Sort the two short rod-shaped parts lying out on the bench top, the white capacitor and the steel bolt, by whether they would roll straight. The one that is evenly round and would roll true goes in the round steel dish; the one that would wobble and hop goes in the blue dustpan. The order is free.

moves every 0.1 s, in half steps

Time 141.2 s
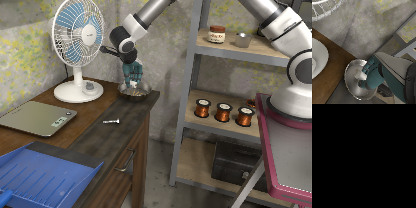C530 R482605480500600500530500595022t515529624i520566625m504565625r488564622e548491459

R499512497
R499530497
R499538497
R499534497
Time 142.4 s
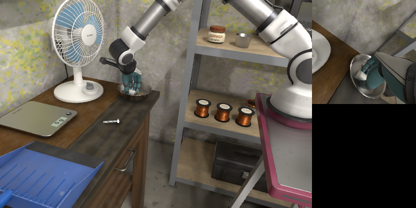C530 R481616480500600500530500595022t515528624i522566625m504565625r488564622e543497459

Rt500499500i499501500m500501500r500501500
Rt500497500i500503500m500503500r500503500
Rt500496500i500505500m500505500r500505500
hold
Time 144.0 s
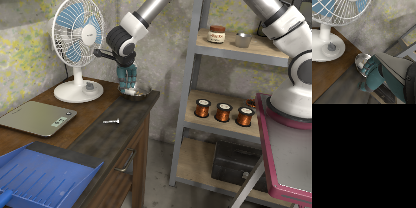C530 R478602457500600500511500599033t515523625i521571625m504571625r487572622e547487450

R489508421500484500500
R490508431500488500500
R493506445500492500500
R495504456
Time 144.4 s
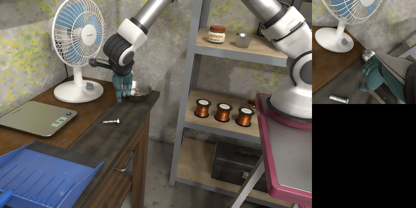C530 R476604444500600500502500600033t515523625i521571625m504571625r487572622e544488443

R498502467
R499500480
Re497506505
hold
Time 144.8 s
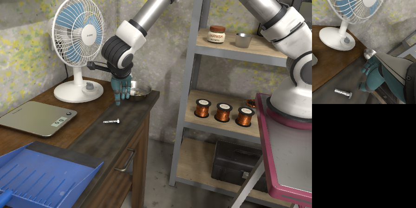C530 R476604440500600500502500600033t515523625i521571625m504571625r487572622e543489441

hold
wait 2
R502496501
R502496504
hold
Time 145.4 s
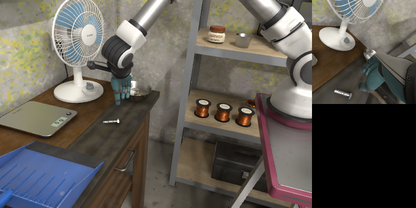C530 R476604441500600500502500600033t515523625i521571625m504571625r487572622e543489442

hold
R501498498
hold
Rt500499500i500502500
Rt500492501i499510502m500491494r500494497
Rt499479501i496522501m501480479r501478485
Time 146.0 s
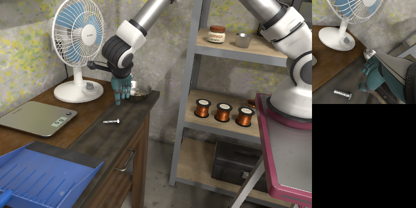C530 R476604441500600500502500600035t515521625i521574626m504569624r487571621e543489442

Rt500472500i495529499m502474460r502468464
Rt500474498i495523497m502482461r503474455
Rt500483497i497514497r502489462
Rt500492498m500500487r501499481
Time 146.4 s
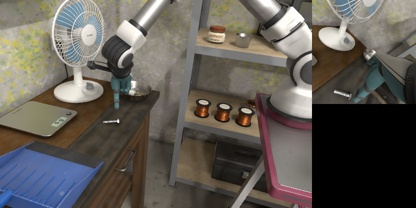C530 R476604441500600500502500600067t515491624i516604625m506544581r490538576e543489442

Rm500500493r500500493
Rr500501496
Rt500501500i500499500
R500502493500498500500t500511501i500488501
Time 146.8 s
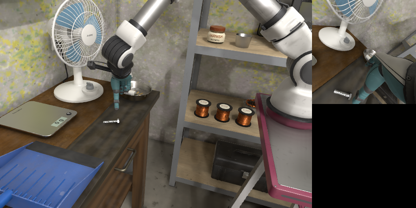C530 R476604441500600500502500600070t515488623i515603625m506544574r490540567e543489442

R497510483500496500500t500513501i500488501
R494514480500494500500t500514499i500490500
R494516477500494500500t500511493i500491490
R494516477500492500500t500512486i500489485
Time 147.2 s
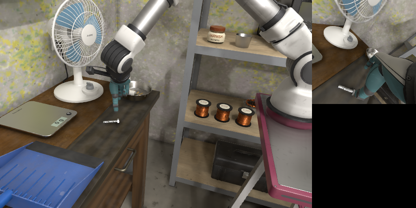C530 R474607437500600500499500600046t515505623i515588624m506544574r490540567e541491440

R493516478500492500500t501511484i501489483
R494518480500492500500t501511488i501490490
R496520481500492500500t501513494i501490496
R497520483500492500500t501510498i501490499
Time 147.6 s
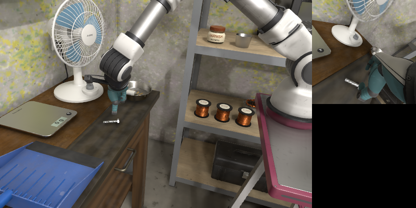C530 R473612433500600500492500600025t516519607i516574608m506544574r490540567e538494438

R497522486500492500500t501509499i501495499
R497524486499492502500i501495500
R498524489499494502500t499496499i500498499m500500499r500500499e487520501
R500524493502496501500t500497500i500497500m499500500e486522503
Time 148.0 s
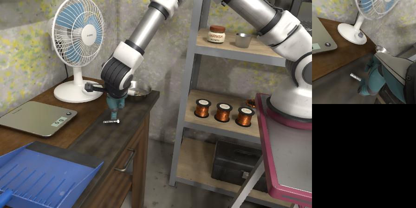C530 R472618430500600500487500599013t517527606i517567608m506544574r490540566e535497437

R501524496t500500501m500500501
R501524496500498500500t501503501m500500501
R501522498t501504500
R502514501t500502499i500497499m500500499
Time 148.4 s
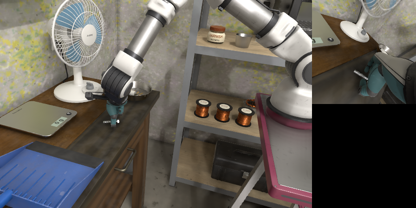C530 R472623430500600500486500599013t517527607i517566608m506543575r490540566e533501437

Rt500501499i500499500
R501498498t500502499i500497499
Rt500501500i500501500m500500501
Rt500500501
Ri500502501
Rt500501500i500500501
Rt500505500i500496501
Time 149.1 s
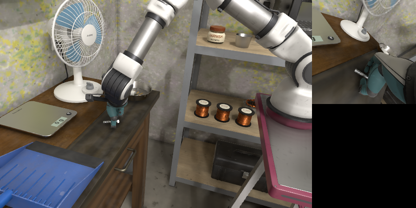C530 R472624430500600500486500599011t517529607i518566608m506543575r490540566e532502437

Ri500495500
Ri500494500
Rt500502500i501494500
Ri501495500
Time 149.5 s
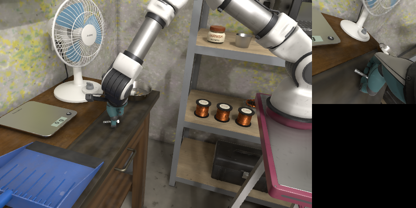C530 R472624430500600500486500599003t517534607i518560608m506543575r490540566e533501437

Rt500496500i501494500
Ri500494499
Ri500494499
Rt500503499i500499498m500500499
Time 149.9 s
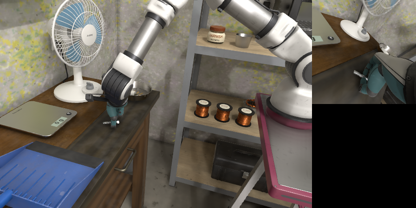C530 R472624430500600500486500599003t517530606i519553608m506543575r490540566e533501437

Rt501507498i501498498m500500497r500501498
Rt500505500i500499500m500501500r500500501
Rt500500499i500498500r500500501
Rt500501498i500495498m500500499r500500499
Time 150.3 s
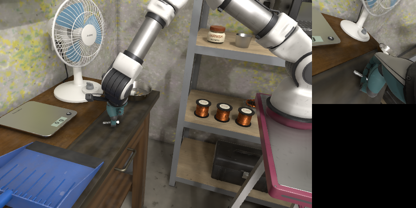C530 R472624430500600500486500599000t517533607i519554608m506544574r490540566e533501437

Rt501504497i502493496m500500497r500500497
R501484498
R501464498t500506497i501493496m500500497r500500497
R494442487500498500500t500505497m500500497r500500497
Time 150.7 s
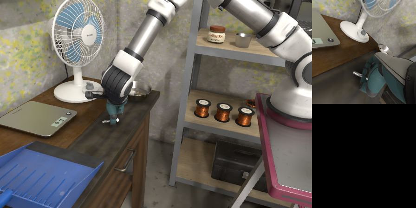C530 R472621430500600500486500599000t518534607i521553608m506544571r490540563e534499437

R486426467500496500500m500500497
R475432440500494500500m500500497r500500497e506482476
R463458418500492500500e488508463
R455480401500492500500m500500497r500501497e474528449
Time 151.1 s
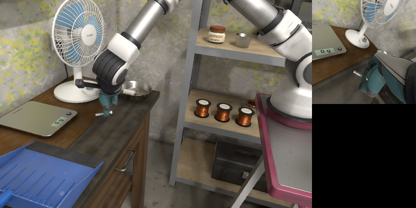C530 R466609418500600500481500598000t518534607i519553608m506544567r490540559e535495432

R451490396502490501500e469538441
R451494396502490501500e470542440
R454496398500490500500m500501498r499501499e471546438
R454496395500490500500e473548435
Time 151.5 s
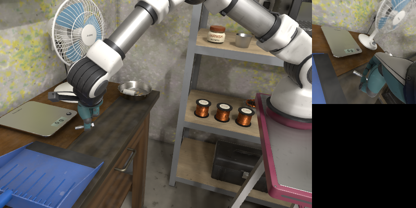C530 R456608397500600500475500597000t518534607i519553608m507544565r490541557e529504419

R451496396499490502500e476552431
R453500400499490502500m500501499r500501499e480558429
R458506408499492502500e481560430
R463510418499492502500e485562435
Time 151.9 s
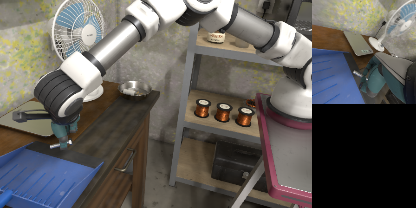C530 R446608375501600500468500595001t518534607i519553608m506545563r490543556e525516404

R470516433
R476518449502496501500
R484516466
R492510480
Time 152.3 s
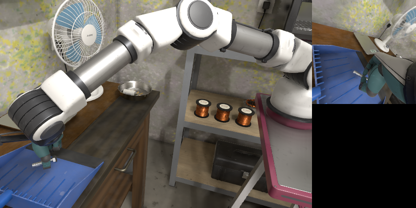C530 R440613363501600501465500594001t518534607i519553608m506546563r490543556e523527393

R498502492499500502500
hold
hold
hold
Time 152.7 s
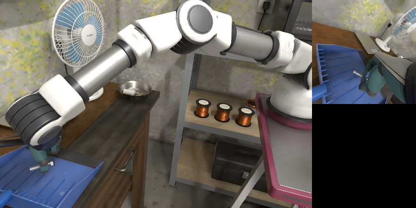C530 R440613362500600500465500594001t518534607i519553608m506546563r490543556e523528392

R502512501
R502526501
R502532501
R502530501
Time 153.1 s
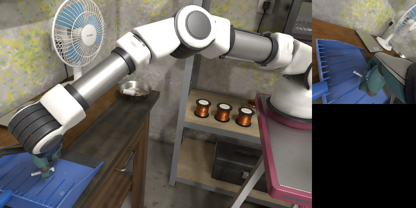C530 R440619362500600500465500594001t518534607i519553608m506546563r490543556e523531391

R502524501
R502516501
R502506501t499504497i502492495
hold
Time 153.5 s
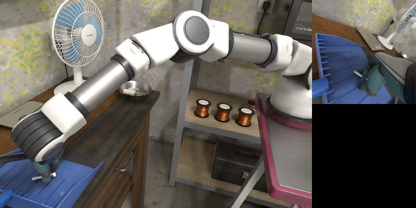C530 R440623362500600500465500594001t518534607i520553608m506546563r490543556e522534391

hold
Rt499503498i500494496
Rt500501499i499498499
Rt500499500i500501500
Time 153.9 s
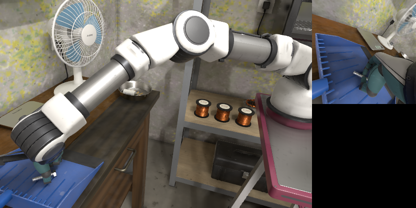C530 R440623363500600500465500594001t517533607i520553608m506546563r490543556e522534391

Rt501497500i500504500
Rt500494500i500506500
Rt500493500i498511500m500499505r500498504
Rt500498500m500498507r500497506
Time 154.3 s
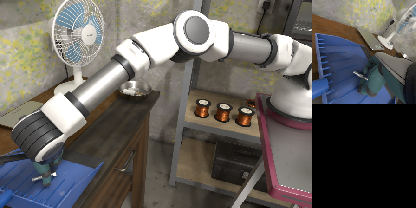C530 R440623362500600500465500594011t518527607i519561608m507545565r490542558e522534391

Rt500501499m500498507r500497507
R503494499m500499507r500499506
R503478499r500500504
R501458498e502482508
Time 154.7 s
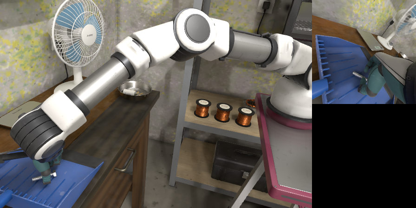C530 R440620362500600500465500594010t518529606i518565608m506543573r490540565e522533391

R502436501
R505424503m500500501r500500501
R511416502
R517418504
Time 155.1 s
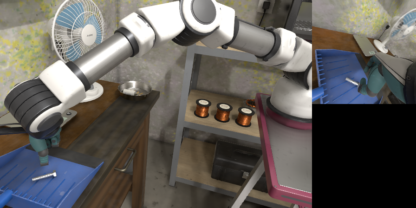C530 R441605363500600500465500594010t518529606i518565608m506543574r490540566e524524393

R524426506
R526438508e513452523
R526450508
R522462507
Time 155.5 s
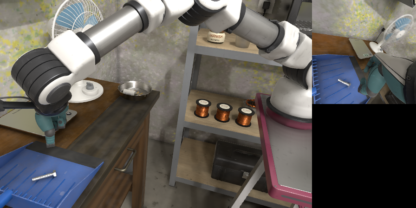C530 R446593364500600500465500594010t518529606i518565608m506543574r490540566e527512397

R515474503
hold
hold
hold
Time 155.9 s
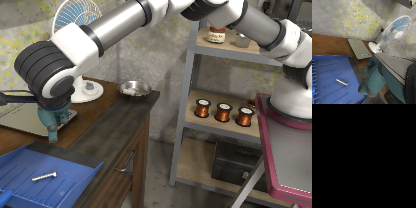C530 R447591364500600500465500594010t518529606i518565608m506543574r490540566e529509398

hold
hold
hold
hold
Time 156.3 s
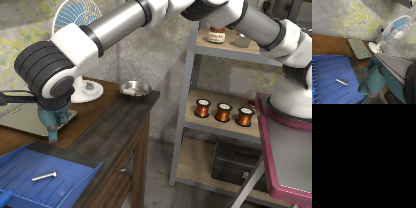C530 R447591364500600500465500594010t518529606i518565608m506543574r490540566e529509398

hold
hold
hold
hold
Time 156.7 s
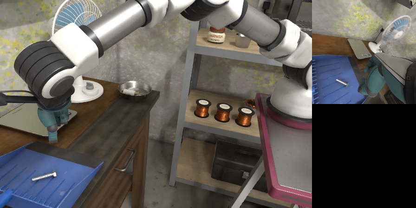C530 R447591364500600500465500594010t518529606i518565608m506543574r490540566e529509398

done
